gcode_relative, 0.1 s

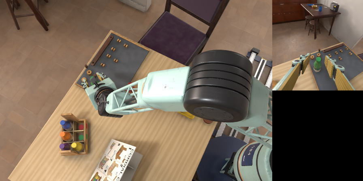R 996 99 215, 63 -32 -70, -49 -87 -4, 61. Base. Camera 585 357 1276, 17 -28 -94, -86 -51 0

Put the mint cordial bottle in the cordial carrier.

G91 G1 X-0.1 Y-0.6 Z-0.4 A-0.6 B0.3 C0.2 S60.8
